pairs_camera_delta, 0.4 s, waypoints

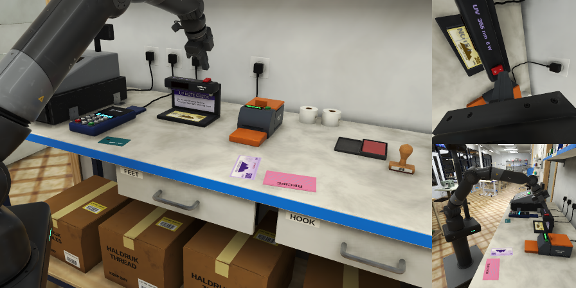R -37 -269 1197, 19 61 77, 38 -77 52, 0. Camera 423, 3 -92 -39

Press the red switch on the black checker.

position x=+7 y=+21 z=+29 rotation rx=+0.0 ry=+0.4 rz=+0.2
